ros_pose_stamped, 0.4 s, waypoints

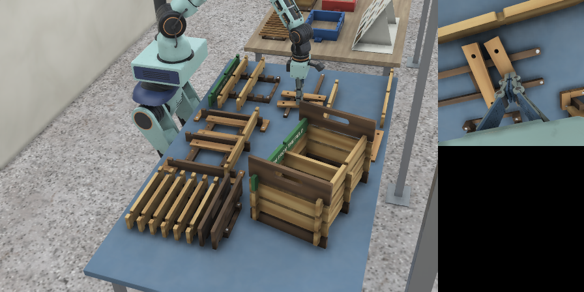R 527 48 841, 1 -1 -100, 3 -100 1, 0. Base. Camera 898 -1630 1944, -32 73 -61, 93 35 -7
pose: {position: {x: 0.5274, y: 0.0480, z: 0.8409}, orientation: {x: 1.000, y: 0.016, z: 0.004, w: 0.004}}
gripper: {position: 0.0000}
base: {forward: 0.0000, left: 0.0000, turn_left: 0.000}

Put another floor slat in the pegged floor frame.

pose: {position: {x: 0.5289, y: 0.0913, z: 0.8684}, orientation: {x: 1.000, y: 0.017, z: 0.005, w: 0.000}}
gripper: {position: 0.0481}
base: {forward: -0.0001, left: -0.0002, turn_left: 0.000}
